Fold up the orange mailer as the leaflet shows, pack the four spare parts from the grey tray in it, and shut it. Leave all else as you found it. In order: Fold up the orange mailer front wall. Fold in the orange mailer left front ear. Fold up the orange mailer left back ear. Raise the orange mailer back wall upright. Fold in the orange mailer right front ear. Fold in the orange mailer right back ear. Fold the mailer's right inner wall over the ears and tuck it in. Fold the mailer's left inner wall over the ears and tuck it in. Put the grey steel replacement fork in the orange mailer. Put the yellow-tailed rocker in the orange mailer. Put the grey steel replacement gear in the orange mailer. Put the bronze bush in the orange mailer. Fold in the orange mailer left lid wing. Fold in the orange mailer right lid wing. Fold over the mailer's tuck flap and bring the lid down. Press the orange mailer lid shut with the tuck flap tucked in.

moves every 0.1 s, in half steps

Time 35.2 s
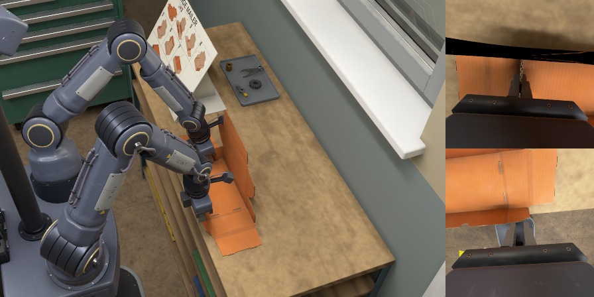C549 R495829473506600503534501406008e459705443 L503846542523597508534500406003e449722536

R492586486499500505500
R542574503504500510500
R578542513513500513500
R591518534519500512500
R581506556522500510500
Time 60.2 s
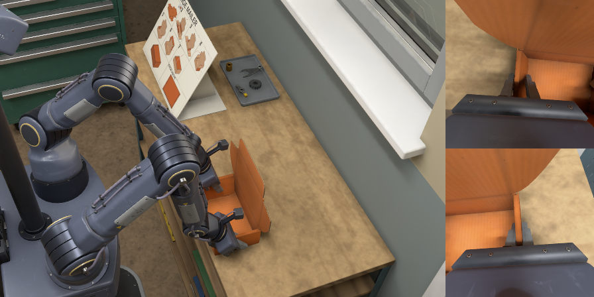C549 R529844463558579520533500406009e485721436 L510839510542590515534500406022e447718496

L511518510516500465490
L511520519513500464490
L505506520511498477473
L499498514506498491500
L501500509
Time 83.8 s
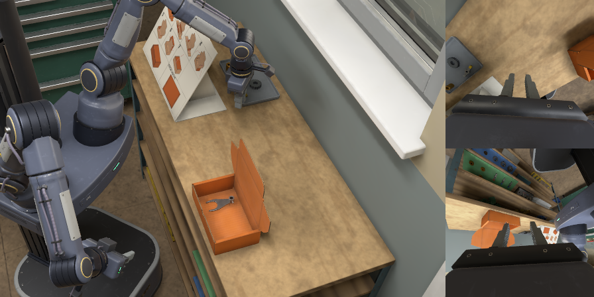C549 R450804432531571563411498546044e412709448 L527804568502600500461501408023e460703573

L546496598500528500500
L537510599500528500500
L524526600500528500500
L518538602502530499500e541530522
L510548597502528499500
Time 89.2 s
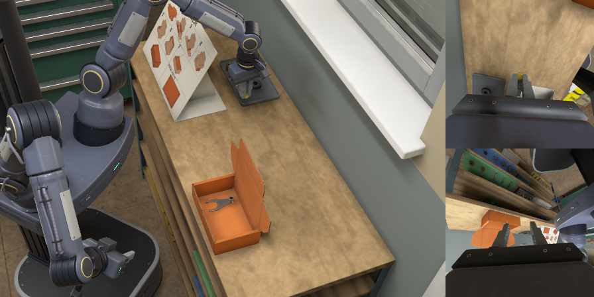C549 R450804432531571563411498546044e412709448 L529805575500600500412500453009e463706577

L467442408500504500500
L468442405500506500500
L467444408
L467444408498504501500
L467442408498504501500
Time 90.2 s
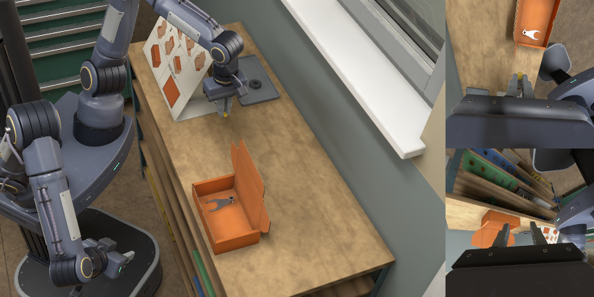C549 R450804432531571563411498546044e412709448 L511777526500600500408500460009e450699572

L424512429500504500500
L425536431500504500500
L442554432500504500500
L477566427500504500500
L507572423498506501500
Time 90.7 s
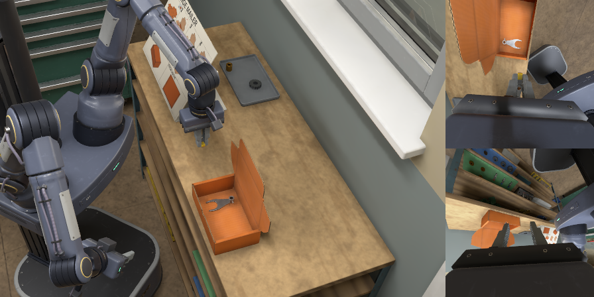C549 R450804432531571563411498546044e412709448 L498790506500600500407500464009e450699563

L528574422
L533572424500504500500
L534568425499504498500
L538572423499504498500
L537570426
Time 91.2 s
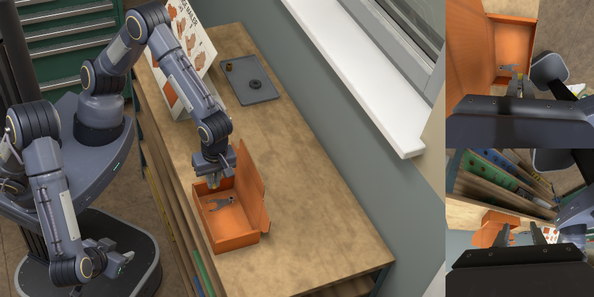C549 R450804432531571563411498546044e412709448 L507810486500600501406500467009e462710539

L534570430497502499500
L525566449
L517560473
L506532491
L502510499
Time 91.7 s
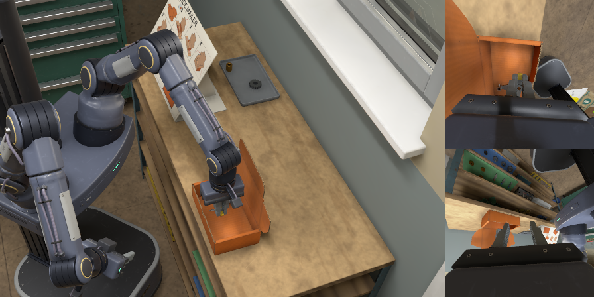C549 R450805432531571563411498546044e412708448 L512824476500600499405500468009e470722527

hold
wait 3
L500498504
hold
L500498504
hold
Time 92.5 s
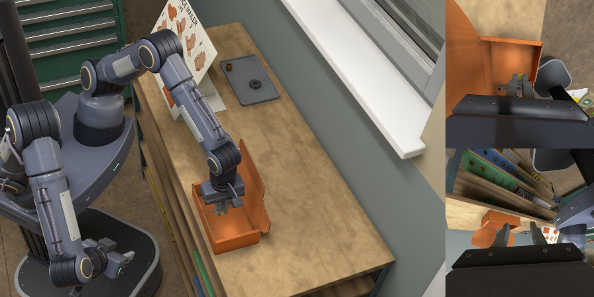C549 R450804432531571564411498546044e412709448 L512824476500600499405500467009e470722527

hold
hold
L499524503
L499554503
L499576503
L498580501
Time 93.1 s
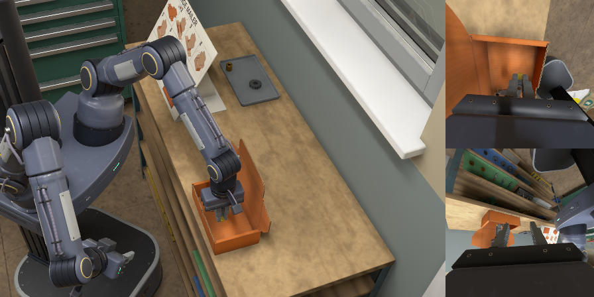C549 R450805432531571564411498546044e412709448 L512834476500600500405500468009e473726524

L498568501
L498548501500500500510
L499526503500500500509
hold
hold
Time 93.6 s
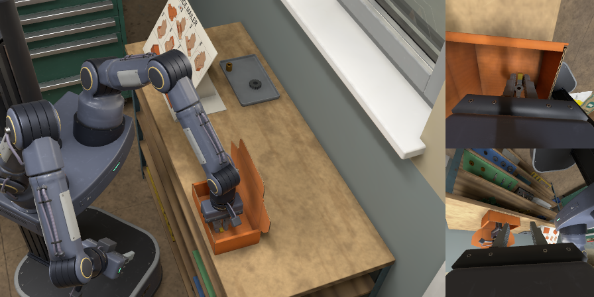C549 R450804432531571564411498546044e412708448 L512845476500600500405500468019e476733521

hold
hold
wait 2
L498466501
L498432501
L496404505
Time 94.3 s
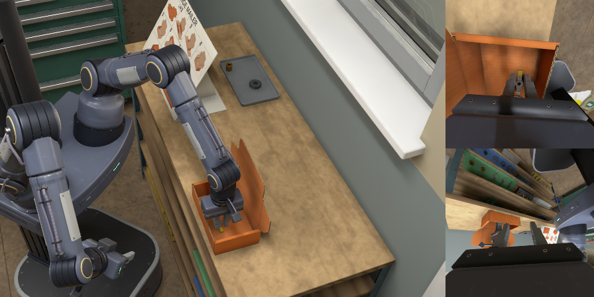C549 R450805432531571564411498546044e412709448 L512838476500600499405500467018e474729523

L492396514500500500537
L482398532500494500500e459438541
L472404550500486500500e453432550
L461420566501478497500e451434562
L459428579501472497500e450436572
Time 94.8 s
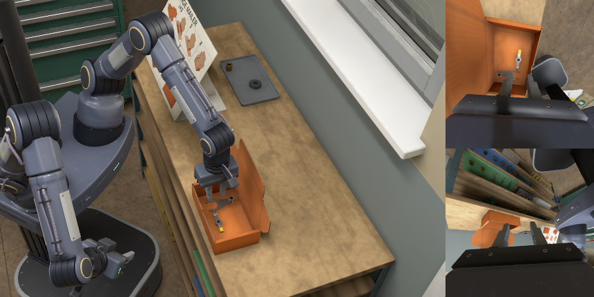C549 R450804432531571564411498546044e412708448 L507813486501600499409501459037e463711536

L468432585499470498500e450446575
L478426586499468498500e452454579
L494424583500468500500
L511422580500468500500
L527426579501470497500
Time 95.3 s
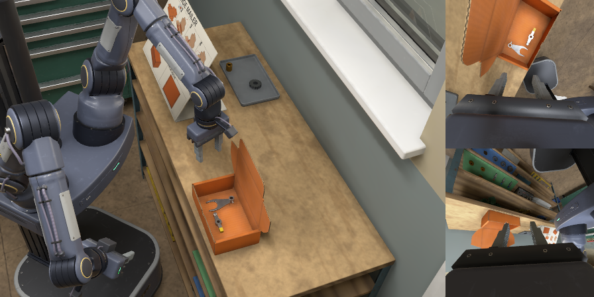C549 R450804432531571564411498546044e412709448 L503794507503600499424501435055e451700557

L537436583501470497500
L546460591501468497500
L551488595499468498500
L551516595499468498500
L550536594501468497500
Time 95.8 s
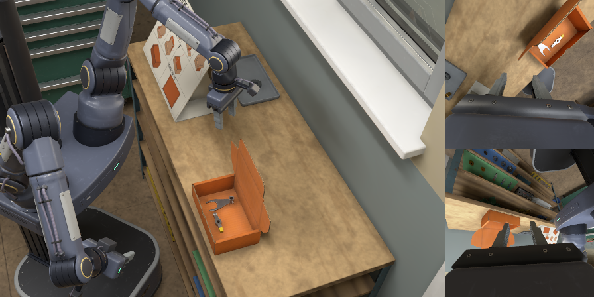C549 R450804432531571564411498546044e412709448 L515787531505600499446502416055e449699569

L548544590501470497500
L549546587499470498500
L551548591498468497500
L551548591500468496500
L548546590501470497500
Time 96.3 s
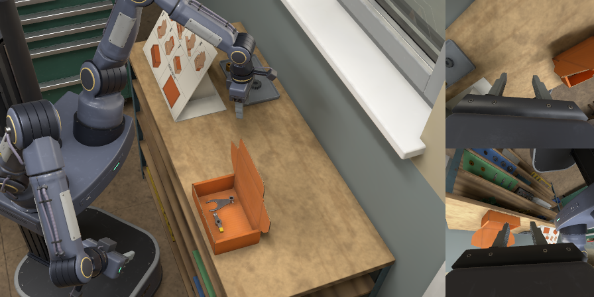C549 R450804432531571563411498546044e412709448 L529799555507600500473502404055e457702569

L548546590501470497500
L548546590500470496500
L547546588500470496500
L547546588498468497500e558540500
L545546592498468497500
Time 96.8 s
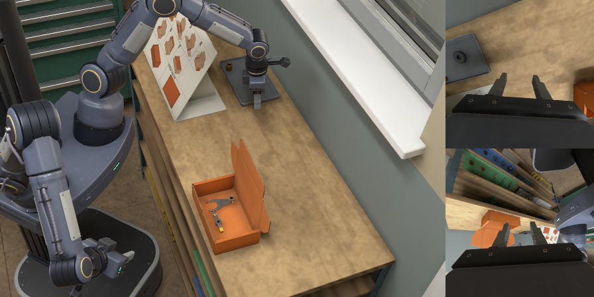C549 R450804432531571563411498546044e412709448 L542812579509600502501502400055e472710569

L536542597501468497500
L526536604501468497500
L512528608500468496500
L498522609500470496500
L489516612501470497500
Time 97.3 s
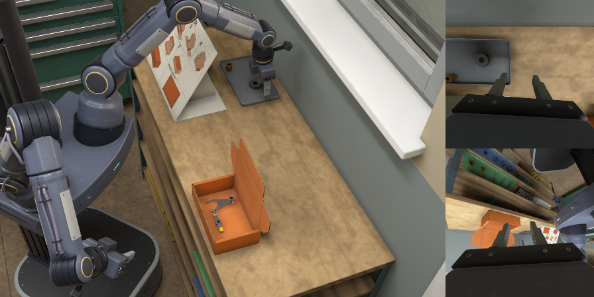C549 R450804432531571563411498546044e412709448 L548822606510599504530501405055e482720577

L482512612499470498500
L478510610499480498500
L479514604501490497500
L485530572
L492544537
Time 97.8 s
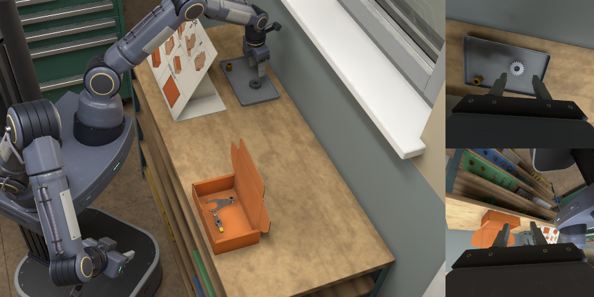C549 R450804433531571563411498546044e412709448 L543827633511599505544500410055e484727589

L496532512
L497510502500500500500
hold
hold
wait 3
L498498497
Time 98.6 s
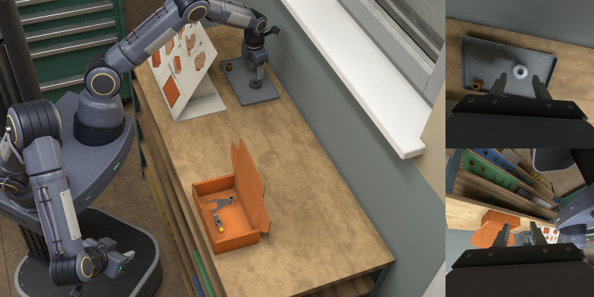C549 R450804433531571563411498546044e412709448 L543831635511599505544500410055e486729590

hold
hold
hold
L497516499
L497536499
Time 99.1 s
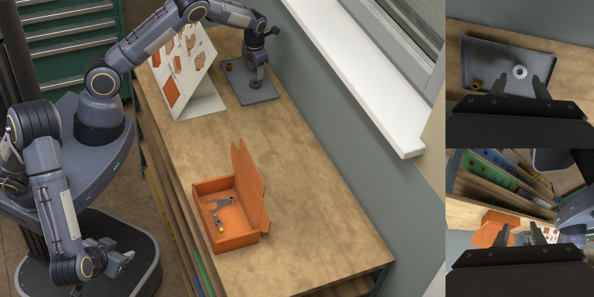C549 R450804432531571563411498546044e412709448 L543832634511599505544500410055e486730590

L496548498
L497546499
L497540499
L500530500
L499516498
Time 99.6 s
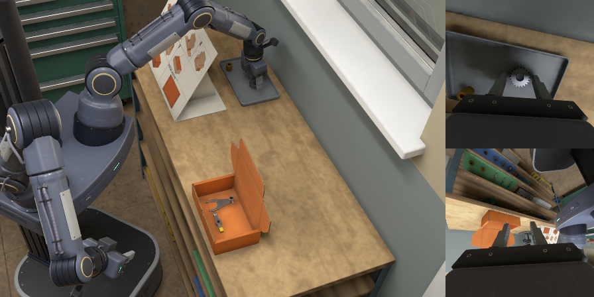C549 R450804433531571563411498546044e412709448 L543844634511599505544500410055e490736592

hold
hold
L497496499500500500460
L497498499500500500460
L498498501500500500460
hold
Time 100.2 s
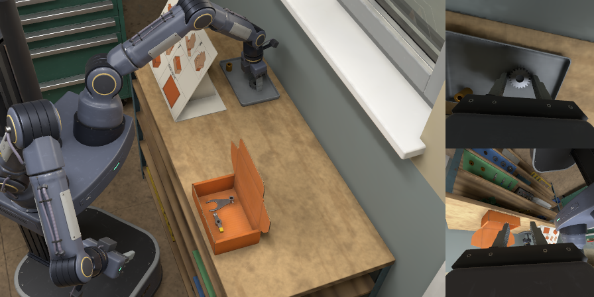C549 R450804433531571563411498546044e412709448 L543845634511599505544500410047e490736592

L497498499500500500460
L497498499500500500490
L497498499500500500490
L497498499500500500490
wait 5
L497472499
L498444497
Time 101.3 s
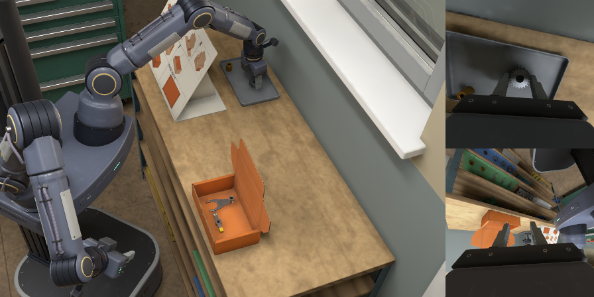C549 R450804433531571563411498546044e412709448 L543842634511599505544500410044e490735592

L503422477
L506416452
L509424427e478452448
L510436412500502500500e479456443
L511444407
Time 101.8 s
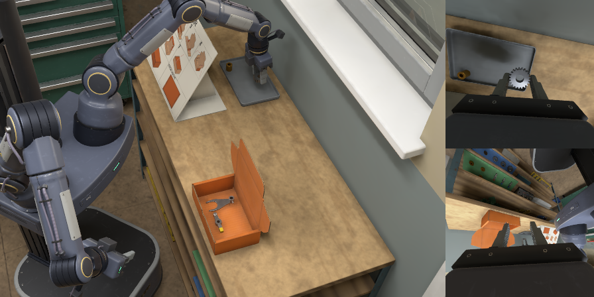C549 R450804432531571563411498546044e412709448 L545823617511599505544500410044e483723582

L512444404500502500500
L511444402500502500500
L511444402500504500500
L503446405
L492448406500502500500
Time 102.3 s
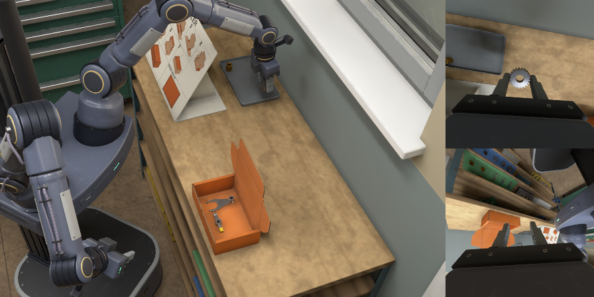C549 R450804432531571563411498546044e412708448 L548809592511599505542500409044e476714570

L477448404
L466450406500502500500
L454456409500504500500
L444460412
L440460417498502501500
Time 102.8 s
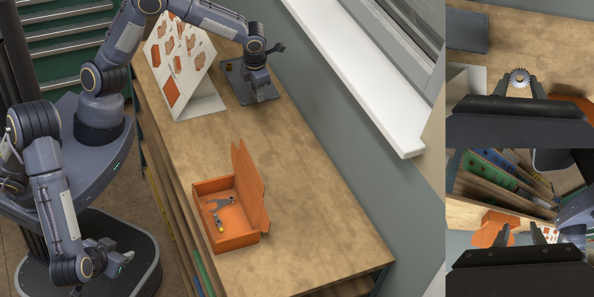C549 R450804432531571563411498546044e412708448 L537797567511599505540500408044e462704564

L438460414498502501500
L439462415500502500500
L438462414500504500500e449480496
L438468414e455484495
L438476414498502501500e463490492
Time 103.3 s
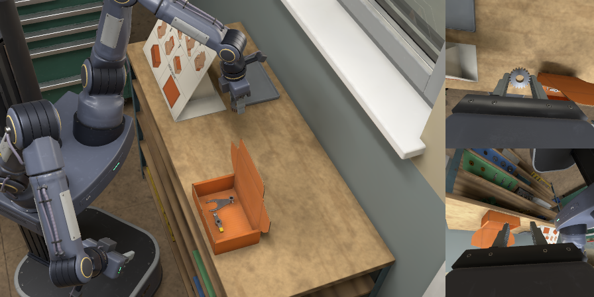C549 R450804432531571563411498546044e412708448 L521788544512599505537500407044e447698564

L439492411498502501500
L443510411500504500500
L449530412
L453546412
L465554411498502501500
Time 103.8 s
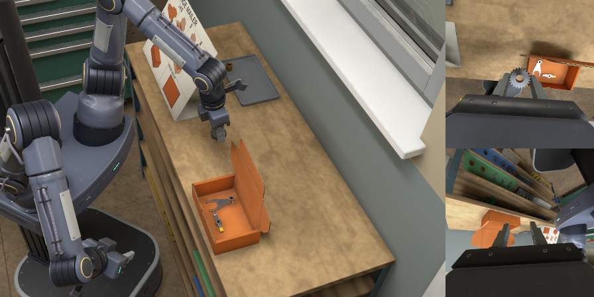C549 R450804432531571563411498546044e412709448 L508795520512599505536501407044e442698555

L479556412498504501500
L501558413
L519556411
L537552414497502499500
L547550415499504498500
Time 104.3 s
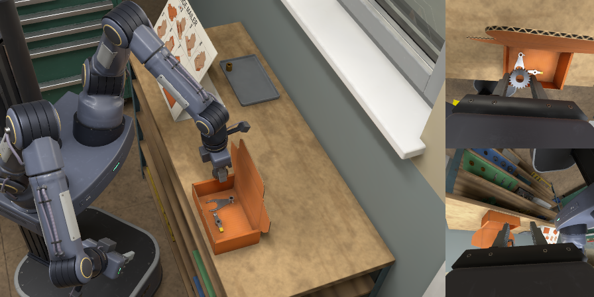C549 R450804432531571563411498546044e412709448 L512810497511599504533500406044e449706532

L552546419
L550544425
L538550447
L521550473
L508530490
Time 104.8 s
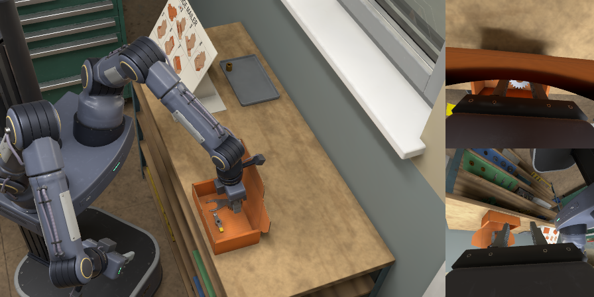C549 R450805432531571563411498546044e412709448 L521823482512599505533501405044e460721517

hold
hold
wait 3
L500498504
L501498506
hold
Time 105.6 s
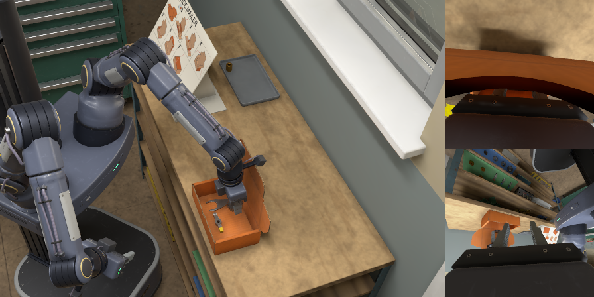C549 R450804432531571564411498546044e412709448 L522824482512599504532500405044e460722517

L499498503
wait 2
L498526501
L498554501
L499576503
L499578503
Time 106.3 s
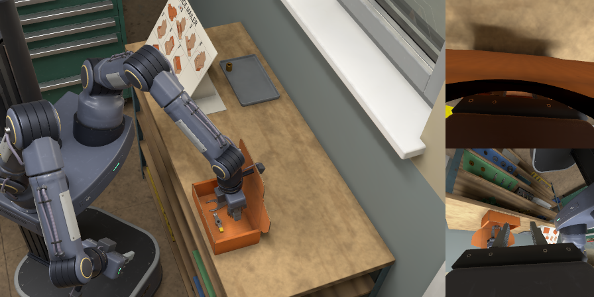C549 R450805432531571564411498546044e412709448 L522834482512599504533500405044e463727514

L497566502
L497548502498500501510
L499524503498500501509
L499508503
hold
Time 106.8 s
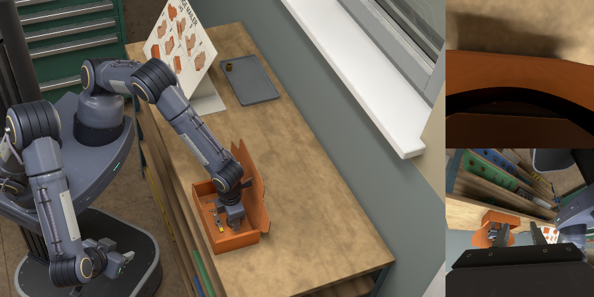C549 R450804432531571564411498546044e412708448 L522845482511599504532500405051e467733511

hold
hold
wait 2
L498466501
L499430503
L497402507
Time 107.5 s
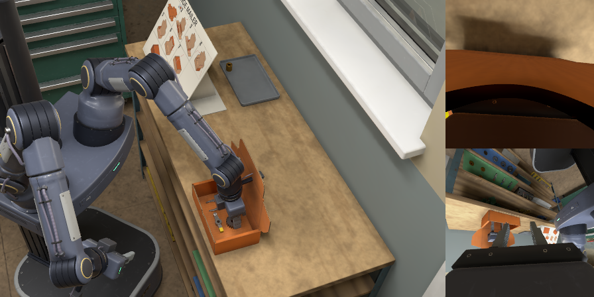C549 R450805432531571564411498546044e412709448 L522838482511599504532500405053e465729513

L494394513500500500485
L487396529
L478402549
L470414570e459436560
L466426579499498503500e460442564
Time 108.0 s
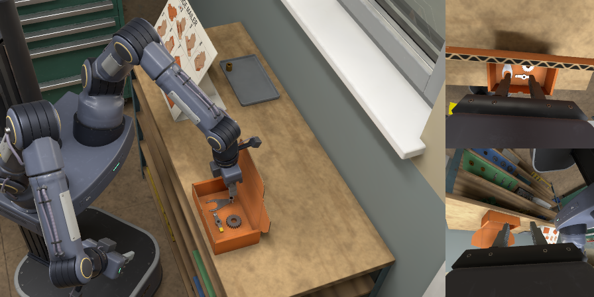C549 R450804432531571564411498546044e412709448 L517812492512599503532499405038e455712527

L464430583
L463430586500498504500
L462430587500498504500
L463430586500498504500
L462430584
